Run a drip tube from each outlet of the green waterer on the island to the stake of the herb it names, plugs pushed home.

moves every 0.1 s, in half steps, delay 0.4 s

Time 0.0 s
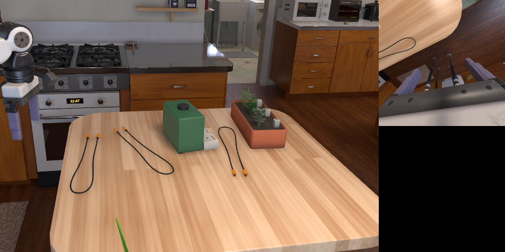C523 R402605487501600500498500400110e342585430

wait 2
B500502499
B500504499
B500506498
B500508498
B499510497
B499512496
B499514495
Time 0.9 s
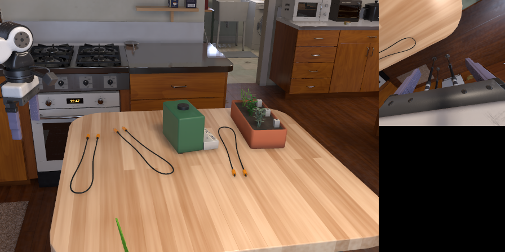C523 R402605487501600500498500400110e342585430

B500515495
B500517495
B500519494
B499521493
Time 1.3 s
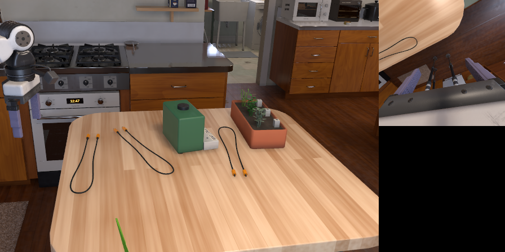C523 R401605491501600500497500400110e341585434

B499523492
B499525492
B499527492
B499528491
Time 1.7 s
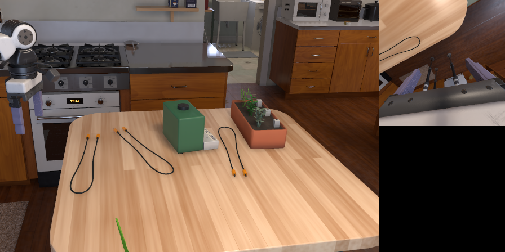C523 R401605496501600500496500400110e339585439

B499529490
B499531490
B499533490
B499534489
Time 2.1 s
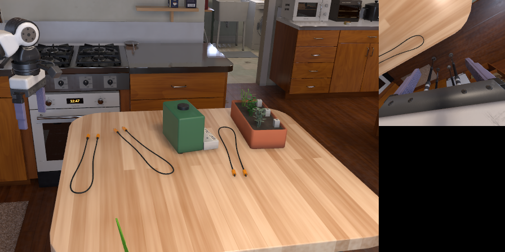C523 R400605503501600500493500400110e338585448

B499535488
B499537488
B499538488
B499539488
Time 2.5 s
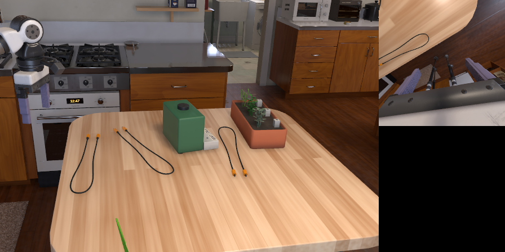C523 R400605513501600500490500400110e336585459

B499540487
B499542486
B499543486
B499544486
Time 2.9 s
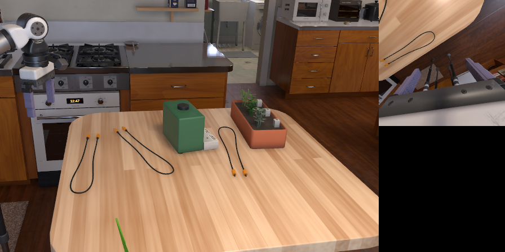C523 R399605524501600500487500401110e334585472

B499544486
B499545485
B499546485
B499547485
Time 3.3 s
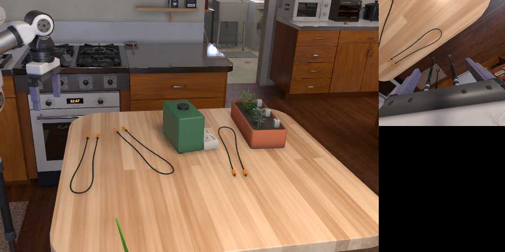C523 R400605536501600500483500401110e332585487

B499547485
B499547485
B499548485
B499548484
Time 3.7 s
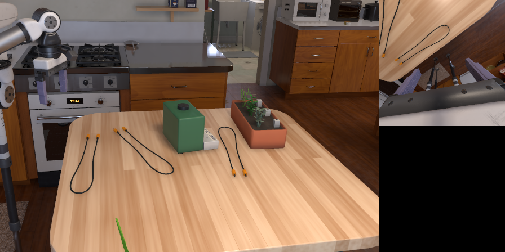C523 R401605549501600500479500402110e331585503

B499548484
B499549484
B498549485
B498549484
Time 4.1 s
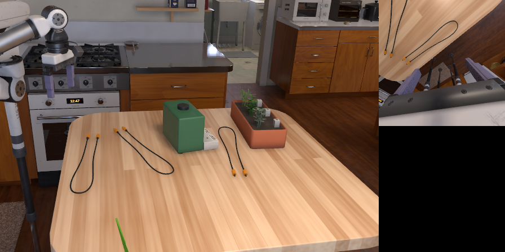C523 R402605563501600500474500403110e330585520

B499549484
B499549484
B499548485
B499547485
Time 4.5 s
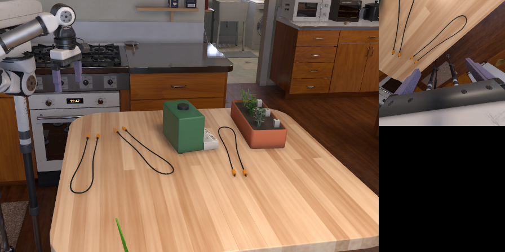C523 R405605578501600500470500405110e331585538

B499547485
B499547484
B499547485
B499546485
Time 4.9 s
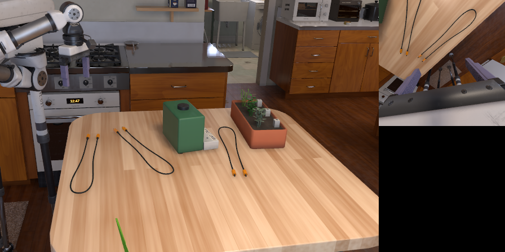C523 R407605592501600500466500406110e332585555

B499545486
B499544486
B499544486
B499543486
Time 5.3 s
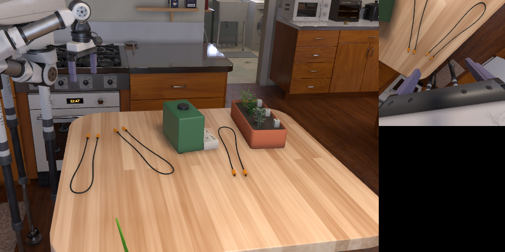C523 R411605605501600500461500408110e334585572

B499542486
B498540487
B498539487
B499538488
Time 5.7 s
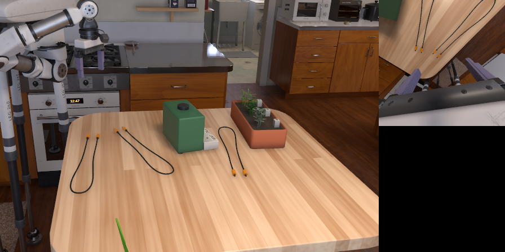C523 R415605618501600500458500409110e336585588

B500537488
B499536489
B499534489
B499533489
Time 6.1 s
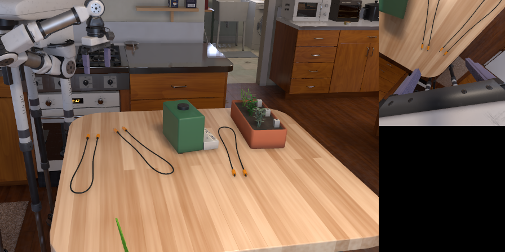C523 R418605629501600500454500411110e339585603

B499531490
B499530490
B499528491
B499527491
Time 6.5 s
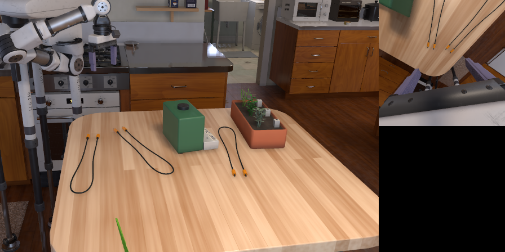C523 R422605639501600500451500413110e342585615

B499525492
B499523493
B500521493
B500519494
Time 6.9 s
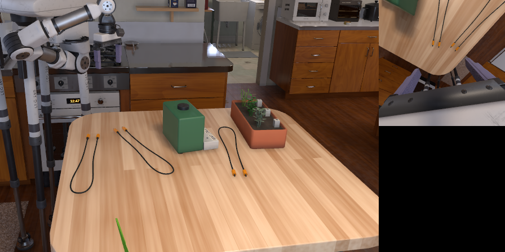C523 R425605647501600500449500414110e345585626

B500517494
B499516495
B499514495
B499512496
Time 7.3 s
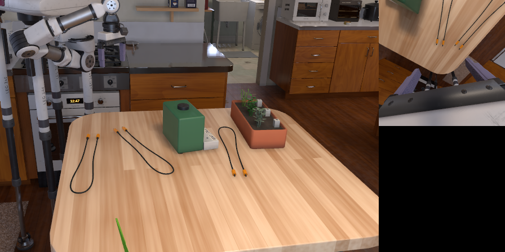C523 R428605653501600500447500415110e347585634

B500510497
B500508498
B500506498
B500504499
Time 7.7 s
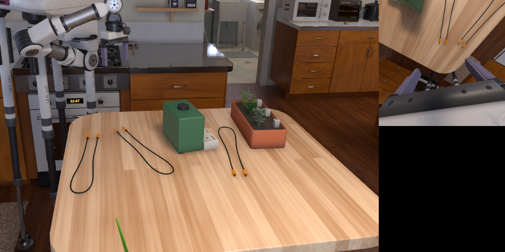C523 R430605657501600500446500416110e349585639

hold
hold
hold
hold
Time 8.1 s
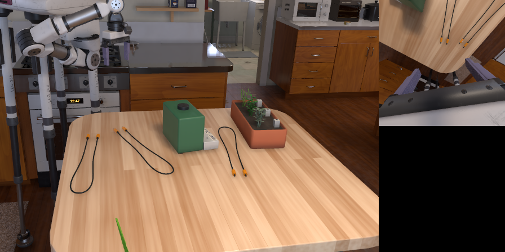C523 R431605659501600500445500416110e350585642

hold
hold
B500501499
B501504497
B502507493
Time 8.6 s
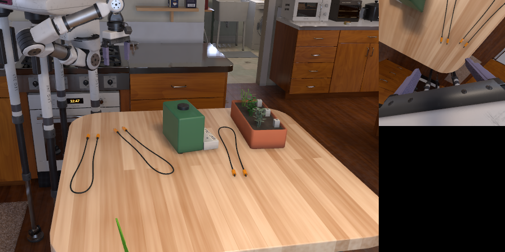C523 R431605659501600500445500416110e350585643

B502511489
B503515485
B504519482
B505522478
B506526475
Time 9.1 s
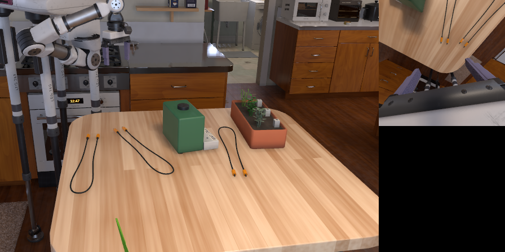C523 R431605659501600500445500417110e350585643

B507529472
B507532469
B508534467
B509536464
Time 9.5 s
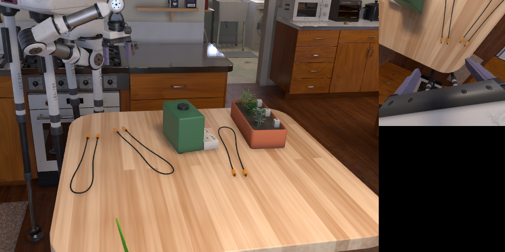C523 R432605659501600500440500420110e350585648

B510538462
B510541460
B510543459
B510544457
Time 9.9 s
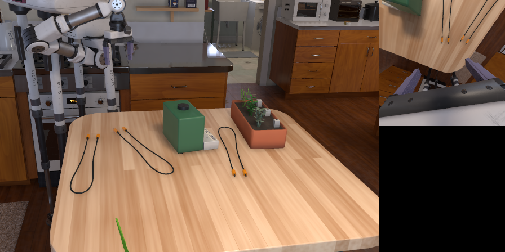C523 R433605660501600500434500425110e350585656

B511545456
B512545455
B512546455
B511546454
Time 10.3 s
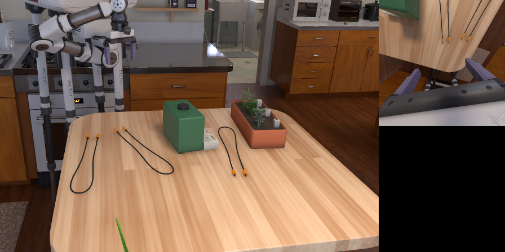C523 R435605661501600500425500433110e352585666

B511546455
B511546455
B511545456
B511544457
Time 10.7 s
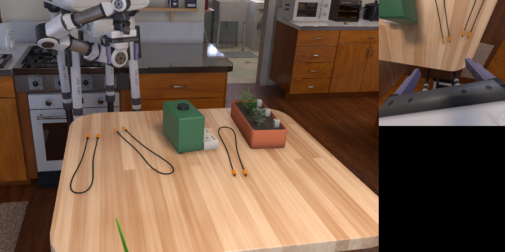C523 R437605661501600499417500444110e355585677

B511542459
B510540460
B509538462
B508536464
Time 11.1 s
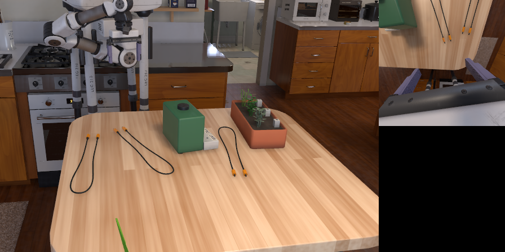C523 R439605662501600499411500455110e360585688

B508534467
B507531470
B507528473
B506525476
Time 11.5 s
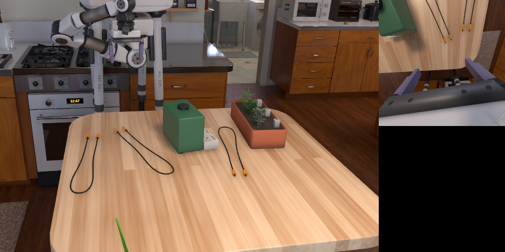C523 R441605662500600499406500466110e366585697

B505522479
B504519482
B503515485
B502511489
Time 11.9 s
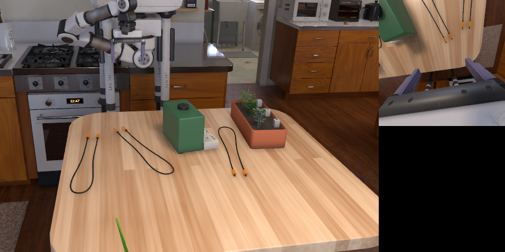C523 R442605662500600499403500474110e371585704

B501507493
hold
hold
hold
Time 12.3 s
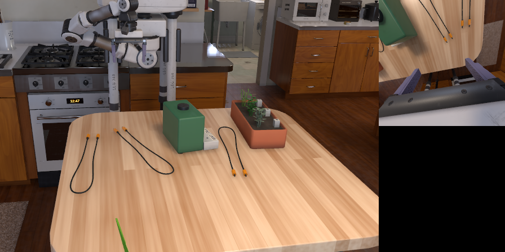C523 R443605662500600499402500480110e374585708

hold
hold
R497510497507498502460e503486505
R492526494515496503460e508476508
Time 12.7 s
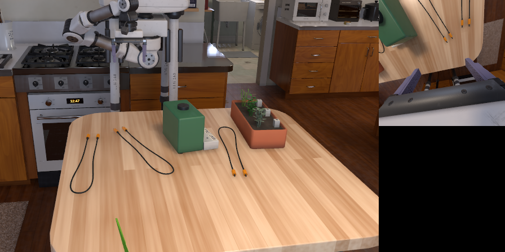C523 R443605662500600499402500481110e375585709

R489550488524494505460e508492490
R486570483530492505460e506516466
R483582480531492507460e505530453
R483584480529492507462e508514463
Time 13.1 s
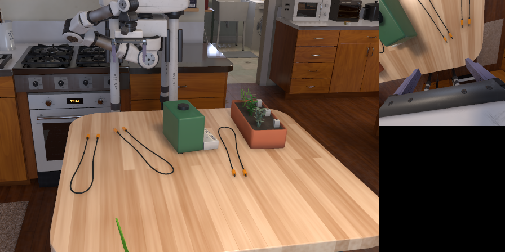C523 R443606662500600501402500480110e375584709

R481584480528492506500e513500468
R481584482526494506500e513512462
R481586480527494508500e510532454
R483586480527492508500e514534449
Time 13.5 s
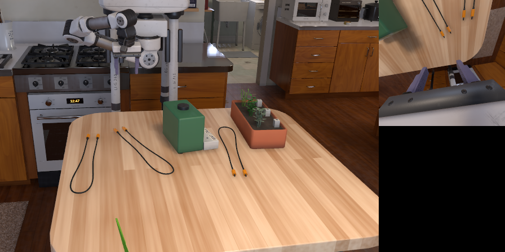C523 R440619658495598520403500476067e377585704

R483584480525492508500e524510453
R483582481525494508500e525516451
R483580481525494508500e525528449
R483582481525492508500e532524445
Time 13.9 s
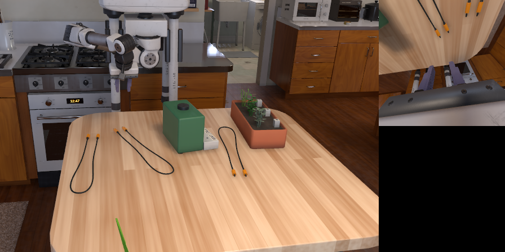C523 R436637654488591539404500471036e379589695

R483580481525492510500e542514443
R486572485525492510500e547512441
R489554488520494507500e538516454
R492536492514496505500
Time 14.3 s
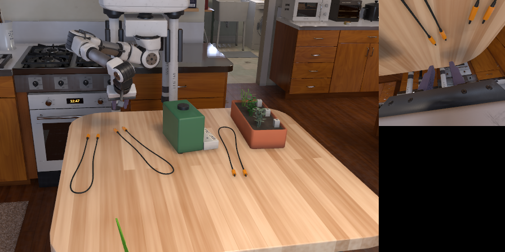C523 R433654650481581555406500467036e385594685

R497518497
hold
hold
hold
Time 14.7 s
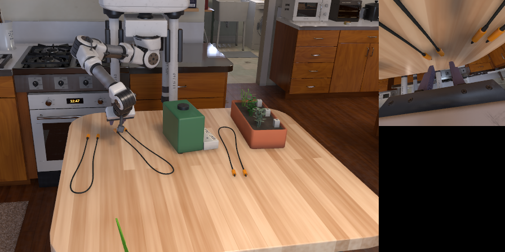C523 R430669646472569567408500462036e394597673

R499510502
R499522504
R499526504
R500524502
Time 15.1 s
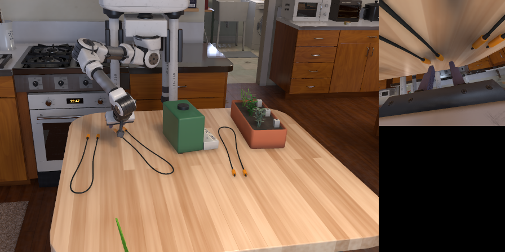C523 R429671646471567568408500461036e395599672

R500520502
R500516500
hold
hold
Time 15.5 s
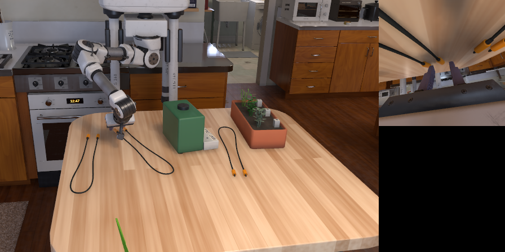C523 R429675646471567568408500461036e394601672

R502502500500500500464
hold
hold
R500502500
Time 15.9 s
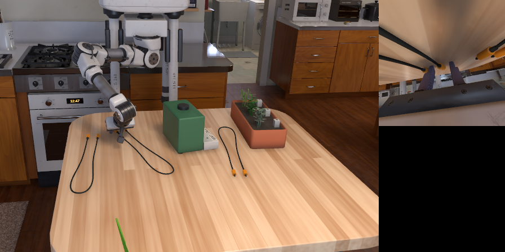C523 R429678646471567568408500461036e394603671

hold
hold
hold
hold
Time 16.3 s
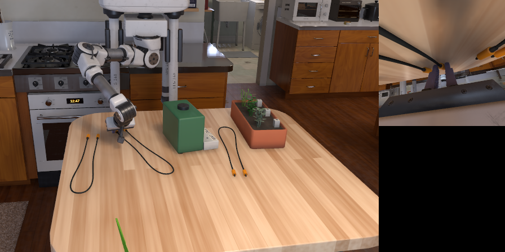C523 R429678646471567568408500461013e394603671

R503480505498500499500
R509458510495502497500
R520440522486508495500
R531432536478512493500e473436552
R543432543473514490500e472430562
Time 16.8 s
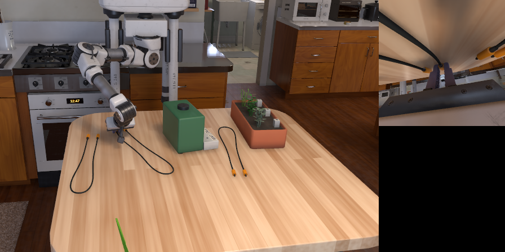C523 R429678646471567568408500461012e394603671

R551436547473514490500e474440564
R557442548471516491500e469474559
R563446546471516493500e466488556
R566450544469516493500e471504542
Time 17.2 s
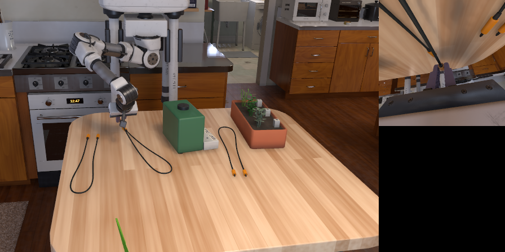C523 R434665652477576561406499466012e390594678

R570452541469516493500e477502534
R573456536468516493500e484512518
R574460533468516493500e494502510
R575464529468516495500e502506491
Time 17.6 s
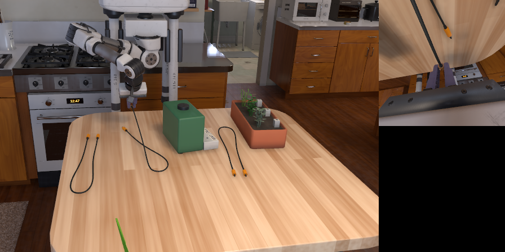C523 R446654662488588545403499476012e384586690

R576466525466516496500e514496480
R578472516467514498500e525496461
R577476510467514498500e538500445
R580480505467516500500e551500430
